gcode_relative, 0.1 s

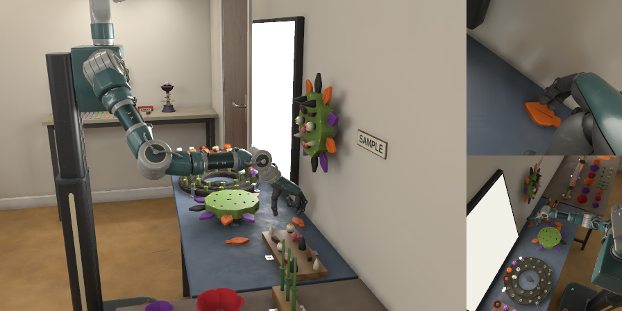R 627 -320 42, 0 0 -100, 100 2 0, 62, tips 15 8 124, 24 85 125, 7 85 125, -10 40 66, -22 39 59. Base. Camera 217 -1596 626, 17 94 -28, 98 -18 -1

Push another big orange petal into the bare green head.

G91 G1 X0.0 Y-1.5 Z-1.0 A0.0 B0.0 C0.5 S62.5
